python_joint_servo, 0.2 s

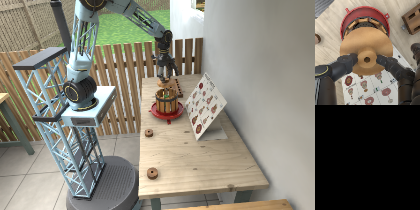R joints 18 20 56 118 -20 50 -11, 521 275 282, 2 4 -100, 49 87 5, 33, tips 0 -30 175, 30 95 176, 0 26 178, -30 95 177. Torso joints 508. Base. Camera 641 -891 829, -14 83 -54, 99 12 -6
arm.servo_j([0.307, 0.346, 0.976, 2.066, -0.347, 0.865, -0.197])
arm.gripper.move(0.033)
arm.move_thumb(0.000, -0.030, 0.175)
arm.move_index(0.030, 0.095, 0.176)
arm.move_middle(0.000, 0.026, 0.178)
arm.move_ring(-0.030, 0.095, 0.177)
torso.move(0.508)
base.move(0.000, 0.000, 0.000)

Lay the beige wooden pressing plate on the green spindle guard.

arm.servo_j([0.252, 0.396, 0.920, 2.100, -0.411, 0.794, -0.144])
arm.gripper.move(0.019)
arm.move_thumb(0.000, -0.016, 0.171)
arm.move_middle(0.000, 0.005, 0.170)
arm.move_ring(-0.030, 0.094, 0.177)
